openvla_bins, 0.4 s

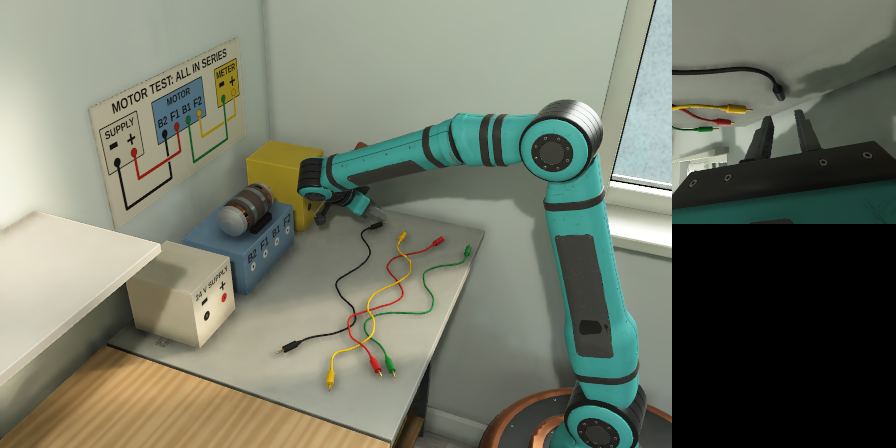R 100 -31 1584, 64 31 70, -55 -44 71, 30. Camera 854, 0 -85 -52

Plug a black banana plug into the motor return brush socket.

128 145 139 127 126 129 70
